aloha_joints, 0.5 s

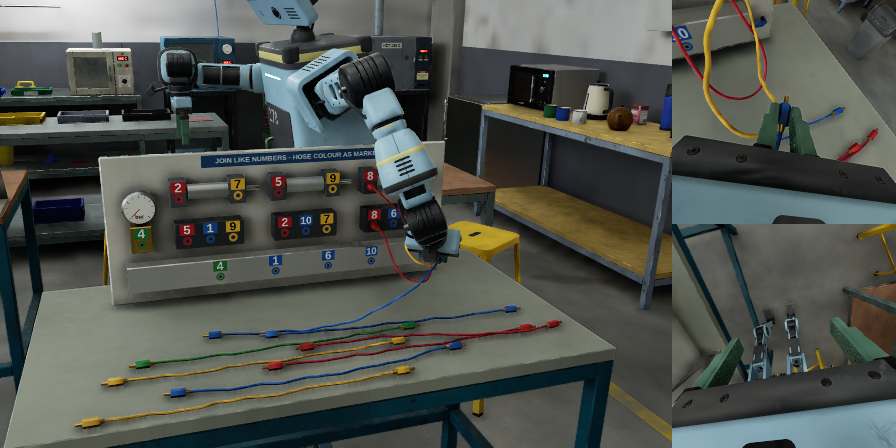R joints 97 35 -79 121 -85 100 -94, 346 -120 326, 0 0 -100, 0 -100 0, 110. L joints -23 109 -77 86 -15 62 -30, -130 600 152, -50 -58 -64, -76 65 1, 14. Torso joints 517. Base. Camera 574 1836 671, -33 -90 -30, -94 34 1
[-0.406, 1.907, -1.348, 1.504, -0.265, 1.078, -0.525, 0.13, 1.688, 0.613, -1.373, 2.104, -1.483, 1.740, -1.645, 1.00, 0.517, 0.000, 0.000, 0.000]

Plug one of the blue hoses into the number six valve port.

[-0.332, 1.973, -1.463, 1.595, 0.029, 1.191, -0.448, 0.00, 1.688, 0.613, -1.373, 2.105, -1.483, 1.740, -1.645, 1.00, 0.517, 0.000, 0.000, 0.000]
